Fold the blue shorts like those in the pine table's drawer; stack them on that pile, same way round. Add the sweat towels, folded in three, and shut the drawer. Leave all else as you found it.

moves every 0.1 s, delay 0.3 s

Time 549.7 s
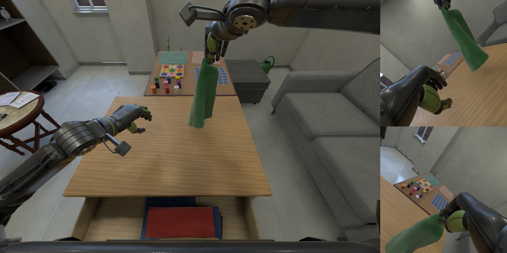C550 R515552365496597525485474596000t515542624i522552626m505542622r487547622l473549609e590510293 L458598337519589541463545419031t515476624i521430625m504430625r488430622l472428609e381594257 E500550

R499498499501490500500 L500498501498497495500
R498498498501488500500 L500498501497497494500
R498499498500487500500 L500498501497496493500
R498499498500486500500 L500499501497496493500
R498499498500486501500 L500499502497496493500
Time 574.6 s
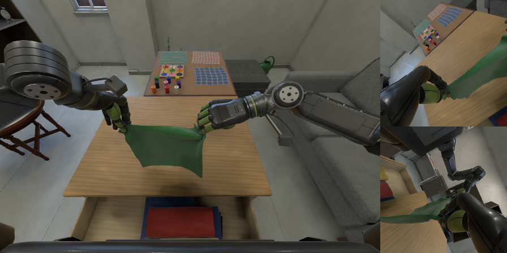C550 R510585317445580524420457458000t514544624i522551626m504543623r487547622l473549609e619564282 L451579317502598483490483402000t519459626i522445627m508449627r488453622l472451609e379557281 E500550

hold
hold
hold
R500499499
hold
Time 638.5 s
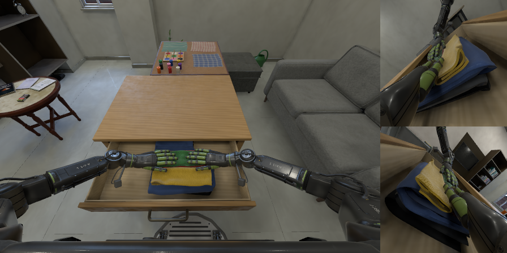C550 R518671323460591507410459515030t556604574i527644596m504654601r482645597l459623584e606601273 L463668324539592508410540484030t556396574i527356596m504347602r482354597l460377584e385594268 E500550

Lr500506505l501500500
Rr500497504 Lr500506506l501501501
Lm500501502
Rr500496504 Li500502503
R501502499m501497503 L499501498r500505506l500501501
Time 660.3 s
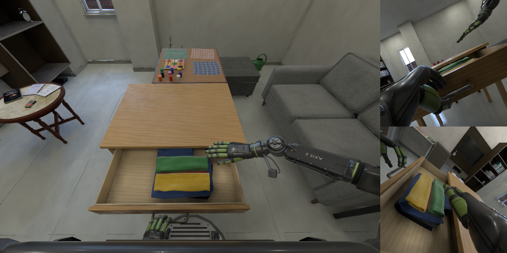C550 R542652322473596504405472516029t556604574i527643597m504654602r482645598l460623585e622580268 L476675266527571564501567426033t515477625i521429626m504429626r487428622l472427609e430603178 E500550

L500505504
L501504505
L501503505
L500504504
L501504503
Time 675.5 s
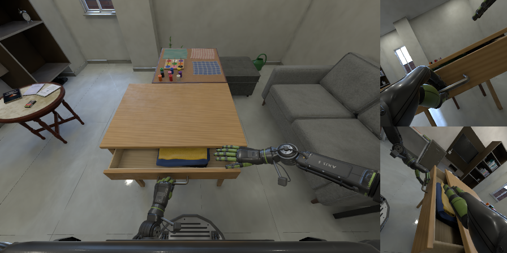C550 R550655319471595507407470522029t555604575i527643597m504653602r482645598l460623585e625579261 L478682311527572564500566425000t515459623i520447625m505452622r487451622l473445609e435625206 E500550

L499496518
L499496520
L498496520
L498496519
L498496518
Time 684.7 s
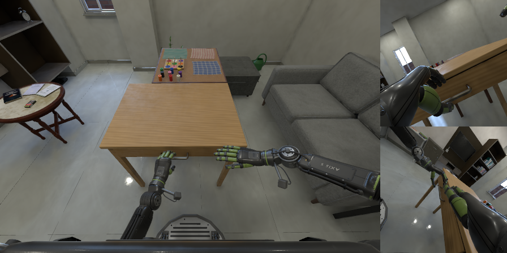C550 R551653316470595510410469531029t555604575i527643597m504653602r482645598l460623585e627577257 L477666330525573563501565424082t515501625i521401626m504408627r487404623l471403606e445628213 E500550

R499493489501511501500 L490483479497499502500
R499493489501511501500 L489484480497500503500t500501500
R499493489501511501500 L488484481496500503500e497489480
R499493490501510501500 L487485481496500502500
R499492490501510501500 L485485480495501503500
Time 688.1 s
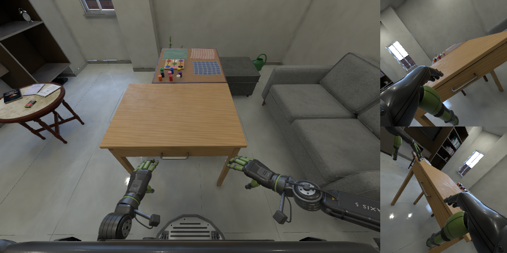C550 R551645304473593526434462565096t518488623i522606624m504607625r487607622l472602604e632568241 L460648306514586549493550414096t515512623i521394624m504394625r487393622l472397603e441614187 E500550

hold
hold
hold
hold
hold
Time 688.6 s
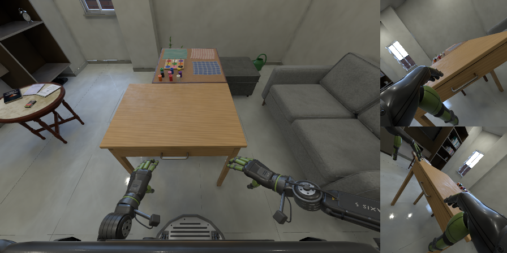C550 R551645304473593526434462565096t515488623i522606624m504607625r487607622l472601604e632568241 L460648306514586549493550414096t515512623i521394624m504394625r487393622l472397603e441614187 E500550

hold
hold
hold
hold
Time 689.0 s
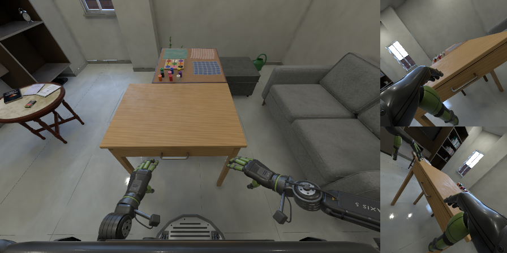C550 R551645304473593526434462565096t515488623i522606624m504607625r487607622l472601604e632568241 L460648306514586549493550414096t515512623i521394624m504394625r487393622l472397603e441614187 E500550

hold
hold
hold
hold
hold
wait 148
done
